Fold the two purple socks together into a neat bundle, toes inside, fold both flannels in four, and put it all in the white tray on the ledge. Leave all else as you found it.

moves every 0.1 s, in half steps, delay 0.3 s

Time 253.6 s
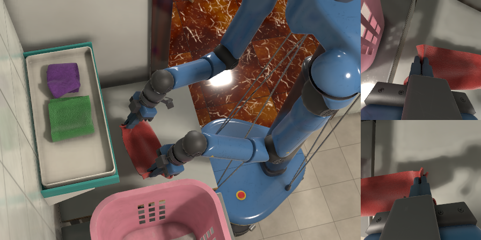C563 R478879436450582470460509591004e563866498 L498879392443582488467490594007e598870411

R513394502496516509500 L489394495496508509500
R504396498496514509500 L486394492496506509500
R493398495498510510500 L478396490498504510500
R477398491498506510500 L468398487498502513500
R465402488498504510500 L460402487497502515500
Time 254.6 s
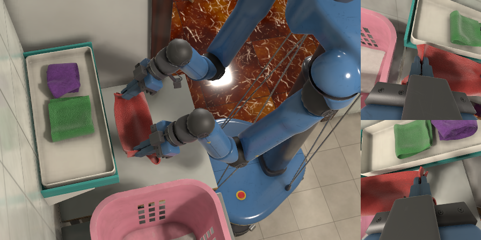C563 R475826434432570476476510597004e546851478 L486825387427567489476489597007e565857402

R408502467501498488500 L409488470502502480500
R423510456499500487500 L423494460501502481500
R443518445498500489500 L443498448500502486500
R465524432499498492500 L467502435500502490500
R483528420497498493500 L480506427500500493500
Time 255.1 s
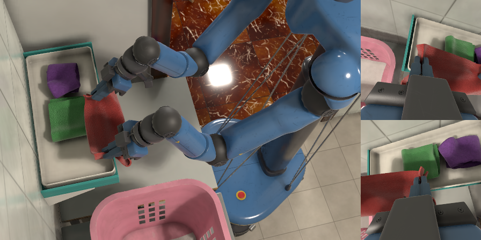C563 R450818425438575477476510597004e528832471 L462815378434574490476491597007e543836395

R488530416495500494500 L485508424499500494500
R487534418496500492500 L484508425497502493500
R484538428494498491500 L480510437497502490500
R482540441492498490500 L478510451497500490500
R482546463492498487500 L478512475495500489500
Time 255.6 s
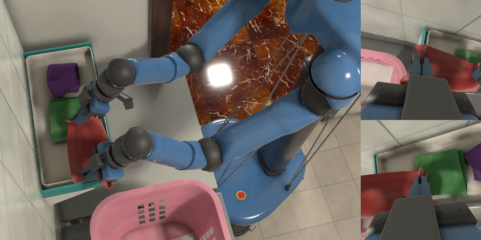C563 R442825405445579475477514596004e525820464 L454816360441580491476493597007e540826384

R484548481492498487500 L480512498494500488500
R487540494494498488500 L484510509495500489500
R491526499494498491500 L490506508496500492500
L496504502
R501506498
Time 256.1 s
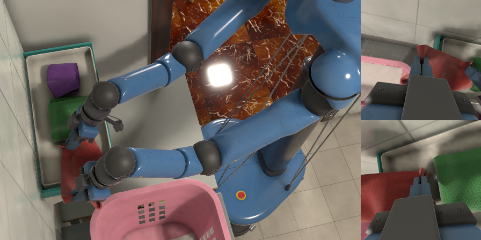C563 R437837393454583470477522595004e522810462 L448820351449585489476499597007e536818382

L501498498500502500500
R501502498
hold
hold
R500500500498500499522
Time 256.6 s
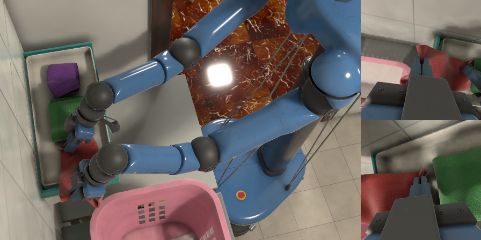C563 R436839393456584468477524594004e521809462 L447820352451587488476500597007e535817383

R499498502
R499494504500500500500
R499490504
R500480510503502502500
R501466516505502503500 L499498504498500499500
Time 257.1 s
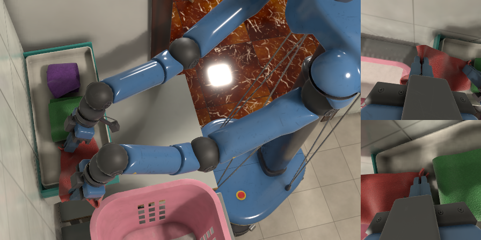C563 R436839394457584468477524594015e521810463 L447820352451587488476500597007e535817383

R507446522509500509500 L499496509
R511434532512500511500 L498494513496500499500
R520440551512502514500 L497492522494500498500
R528452568513502516500 L495490531492500497500
R532466583512502518500 L491488540491502499500
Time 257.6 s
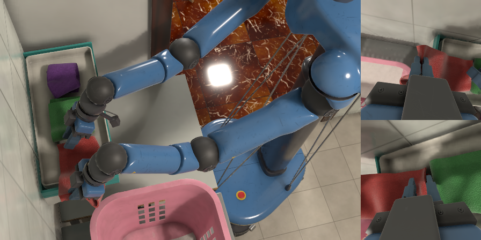C563 R437829398453584472476518595026e521810462 L446820353452587487476501597007e535816384

R535474593510502517500 L491490545491500499500
R538480595510502517500 L491492545490500498500
R538486592509502516500 L492494543490500498500
R541498585505500511500 L491502540488500496500
R543510579503500507500 L491510540485500497500
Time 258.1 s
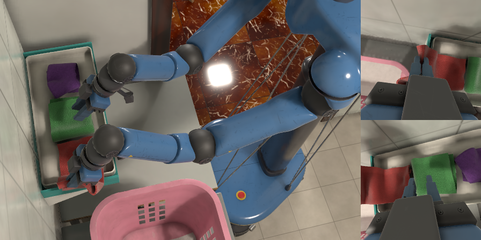C563 R445818419440577481476505597026e527828469 L444818362453586481476508597007e532816392

R543516574501502506500 L491512540485500497500
R544518573501502506500 L491512540485500497500
R544520573499500504500 L491512540483500496500
R544522570498500506500 L491514540483500496500
R542528561 L491516538485500497500
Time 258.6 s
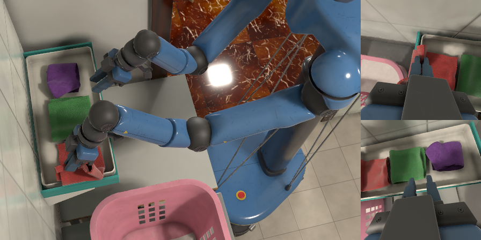C563 R456819441432572483476500597026e534844479 L441819374456585471476520595007e530818402

R540536550499500502500 L493520534485500497500
R535548537500500497500 L494524530485500497500
R533556526503500492500 L493526527485500497500
R533558523504500491500 L494528525485500497500
R534560524502500490500 L494528525485500497500
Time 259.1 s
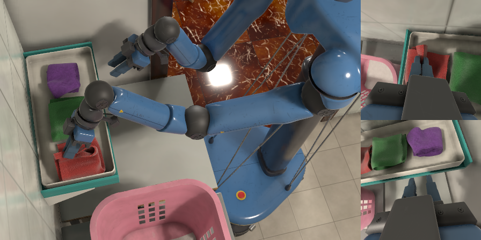C563 R468827457430569482476501597026e544856491 L439824384459581459477534591007e531820411

R534560524504500488500 L495528528486500495500
R533554523504500488500 L496524527488500496500
R526542516502500490500 L495518521490500498500
R518528510503500492500 L496514512491502499500
R508514506 L498506506
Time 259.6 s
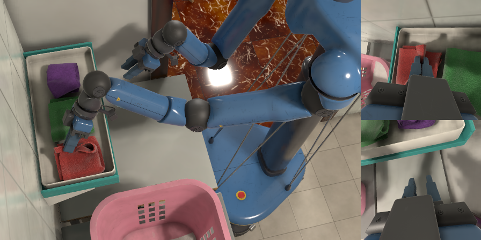C563 R476842463436575484476500597026e553862497 L437831390461577450479545587007e531821417

hold
hold
hold
hold
hold
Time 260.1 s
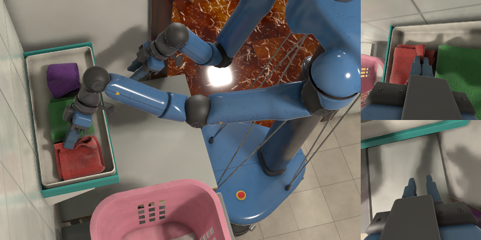C563 R480849466440579485476500597026e558865500 L436835394462575446480550584007e532822420

L502498501500498500517
L502496501
L499492502500500500500
L499490504
L499490504
L499488504
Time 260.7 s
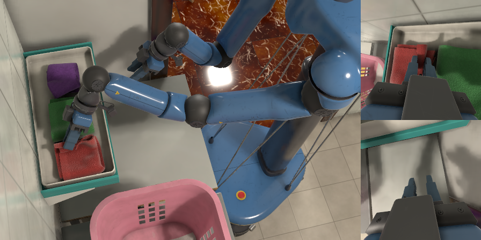C563 R480849466440579485476500597026e558865500 L436834394462575446479550584024e532821420

L500480507
L499472512
L504464515505502503500
L514458515513502506500
L525456510520502509500
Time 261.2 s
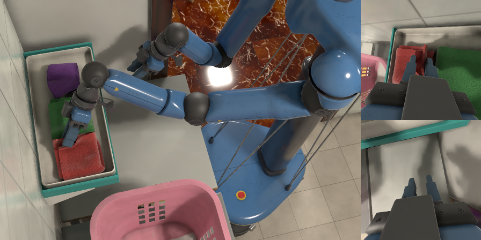C563 R480849466440579485476500597026e558865500 L436829396462575446479550584024e530819421

L534458507525502513500
L545462505527504517500
R501500498 L553466508527504521500
L561468511524502524500
L565472511522502525500
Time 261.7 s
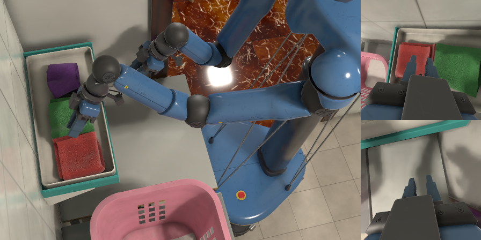C563 R480849466440579485476500597026e558865500 L443818399452579462477531592024e532823418

L564476513522502525500
L557478513519504525500
L543482508515502520500
L529490503511500512500
L513496502504500505500
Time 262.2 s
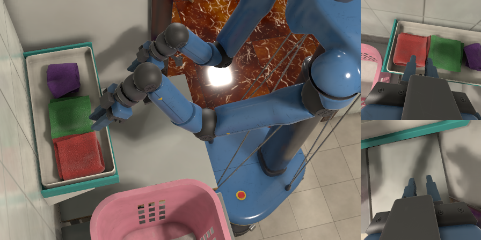C563 R480849466440579485476500597026e558865500 L460810403433571479476505597024e541837414

L503498502
L499500502500500500500
hold
L501502498500500500526
L496512492501500496500
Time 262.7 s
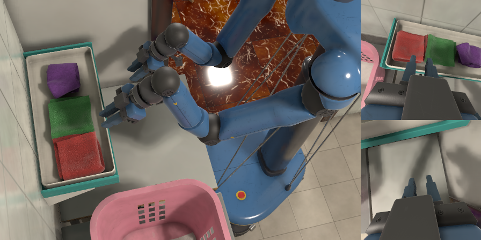C563 R480849466440579485476500597026e558865500 L464809403428568483476500597024e544839413

L488528482502500490500
L477548470505500482500
L468564463504500476500
L464570468504500476500
L464568478506500477500
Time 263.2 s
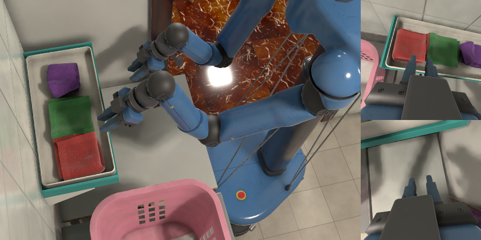C563 R480849466440579485476500597026e558865500 L461815399434573484476500597024e543839411

L472558488504500483500
L482550495502500490500
L491542499
L498538499
L502528501
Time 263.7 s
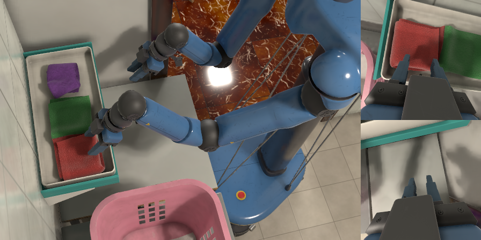C563 R480849466440579485476500597026e558865500 L452833394448585487476500597050e542837407

L502518501
L502512501
L502512501
hold
hold
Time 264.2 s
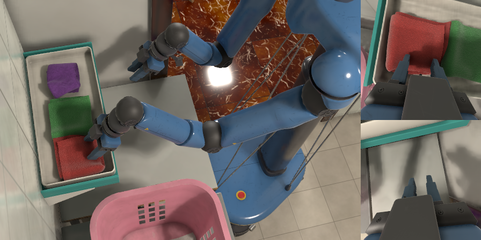C563 R480849466440579485476500597026e558865500 L452838393448584487476500597050e544839407

L503492502
L505472503500500500500
L510442507498500506500
L517414514496502512500
L525406527496502519500
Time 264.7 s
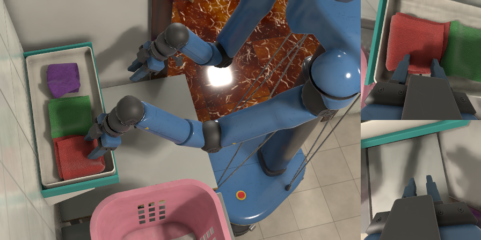C563 R480849466440579485476500597026e558865500 L452836394448584487476500597050e544839407

L529414535496500524500
L524434529496498519500
L515456520497500515500
L506478509
hold
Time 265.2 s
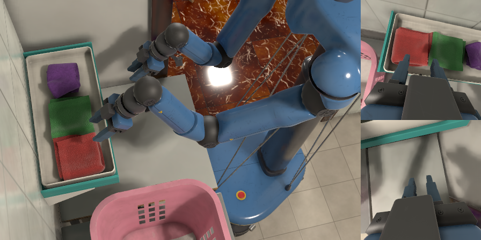C563 R480849466440579485476500597026e558865500 L458815400435575485476500597050e541837410

hold
hold
hold
hold
hold
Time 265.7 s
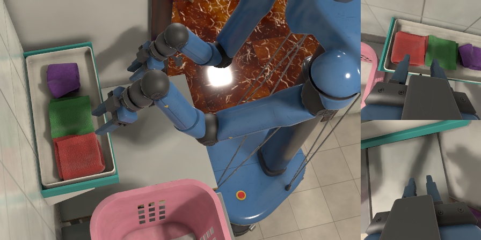C563 R480849466440579485476500597026e558865500 L459811401432571484477499597050e541837412

hold
hold
hold
hold
hold
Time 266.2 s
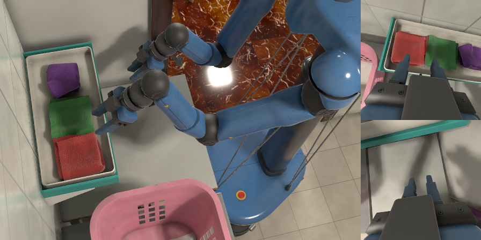C563 R480849466440579485476500597026e558865500 L459811401432571484477499597050e541837412

hold
hold
hold
hold
hold
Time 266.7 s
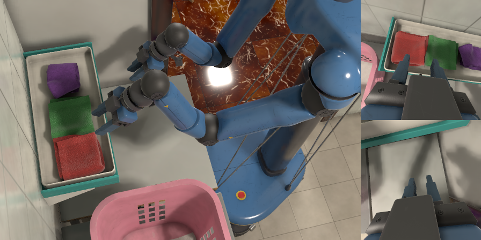C563 R480849466440579485476500597026e558865500 L459811401432571484477499597050e541837412

done
